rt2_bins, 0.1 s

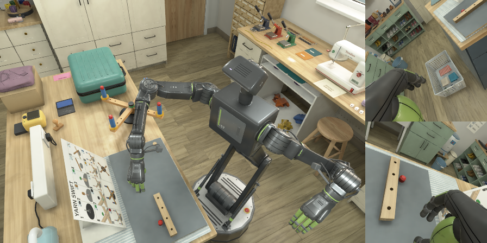R 571 -104 105, -1 1 -100, 68 73 -1, 34, tips 15 22 125, 24 72 126, 6 72 125, -10 41 66, -21 39 60. L 201 475 205, 0 1 -100, -98 17 0, 96, tips 15 12 123, 21 -106 124, 4 -106 125, -13 -107 122, -28 -104 102. Base. Camera 814 460 1150, -46 -52 -72, -75 66 0

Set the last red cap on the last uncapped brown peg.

0 132 147 124 128 129 137 163 128 128 128 128 128 128 128 128 128 128 128 128 128 128 128 128 128 128 128 128 128 0 128 128 128 128 128 128 128 128 128 128 128 128 128 128 128 128 128 128
